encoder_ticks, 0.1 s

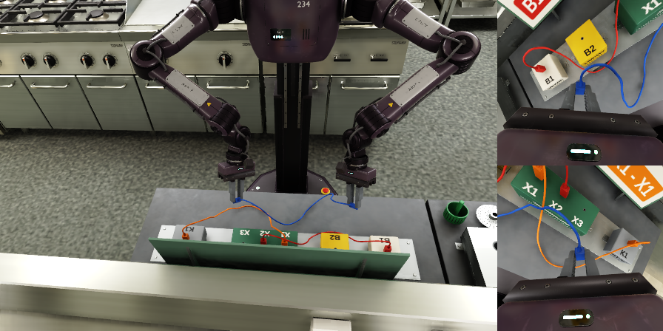R joints 76 42 -110 105 -48 -41 -77, 500 -160 130, 46 -3 -89, 55 -77 31, 17. L joints 72 52 -105 106 -46 -40 -88, 500 212 130, 45 4 -89, -56 -76 -32, 17. Torso joints 874. Base. Camera 1214 38 1074, -67 -14 -73, -12 99 -8
2911,2529,801,3238,1501,1577,1174,17,2866,2639,856,3255,1530,1591,1049,17,874,0,0,2048

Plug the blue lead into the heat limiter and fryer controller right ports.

2893,2543,796,3247,1609,1531,1172,0,2842,2636,860,3262,1624,1547,1069,0,874,0,0,2048
